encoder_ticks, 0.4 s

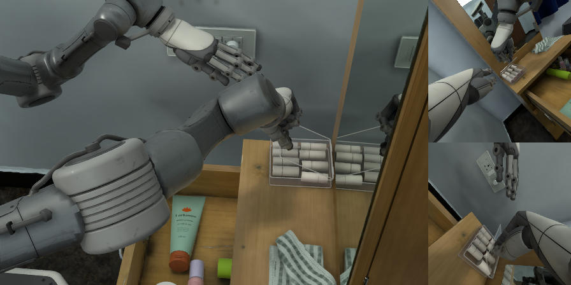R joints 110 3 -108 74 82 -19 11, 641 320 720, 41 1 -91, -2 100 0, 0, tips 17 40 135, 18 54 135, 7 47 80, -11 43 71. L joints -4 41 27 139 57 -86 5, 474 452 721, 24 -6 -97, -94 24 -24, 39, tips 30 -105 101, 28 -154 107, 5 -166 110, -19 -156 105. Torso joints 452. Camera 594 -451 1547, -8 67 -74, 99 10 -2
3303,2087,815,2887,2985,1830,2172,0,17,40,135,18,54,135,7,47,80,-11,43,71,2006,2519,2358,3624,2698,1074,2106,39,30,-105,101,28,-154,107,5,-166,110,-19,-156,105,452

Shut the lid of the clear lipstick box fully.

3263,2049,813,2853,3037,1835,2131,0,17,44,134,18,53,135,7,47,80,-11,43,70,2007,2520,2358,3625,2698,1074,2107,39,30,-105,101,29,-156,103,5,-166,110,-19,-156,105,451
